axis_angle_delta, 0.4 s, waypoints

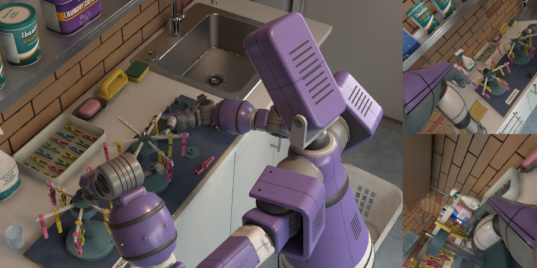R 545 -125 130, -18 98 7, 98 18 -2, 10, tips 15 33 125, 24 57 126, 6 57 126, -10 42 56. L 329 399 449, 0 0 -100, -92 39 0, 90, tips 15 6 124, 23 -99 125, 6 -99 125, -10 -40 66. Base. Camera -263 1072 1477, 35 -65 -68, -88 -48 1

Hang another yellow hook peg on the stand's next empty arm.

right position: 0.2 -1.0 -0.2; gripper: 1.9; thumb: 0.0 -0.5 -0.1; index: 0.0 0.7 -0.1; middle: 0.0 0.7 -0.1; ring: 0.0 -0.1 0.4
left position: 0.0 0.0 0.0; gripper: 9.0; thumb: 0.0 0.0 0.0; index: 0.0 0.0 0.0; middle: 0.0 0.0 0.1; ring: 0.0 0.0 0.0
base: 0.0 0.0 0.0
